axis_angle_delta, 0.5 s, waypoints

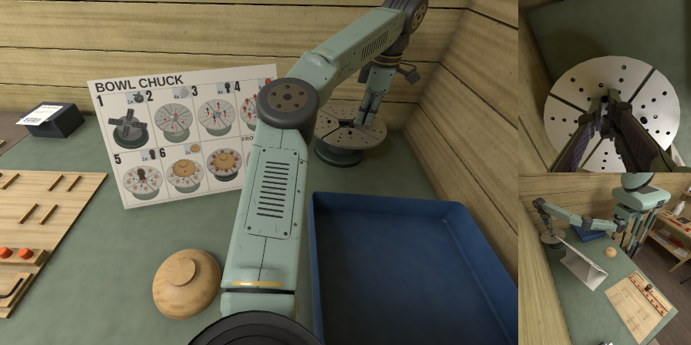R 801 -317 975, 0 0 -100, -93 36 0, 8. Base. Head -2 45. Camera 237 -3 1331, 71 -2 -71, -3 -100 0

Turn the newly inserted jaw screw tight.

position: 0.4 -0.6 0.1; rotation: 0.00 0.00 -1.00 68.4; gripper: 0.0
base: 0.0 0.0 0.0
head: -0.1 0.1
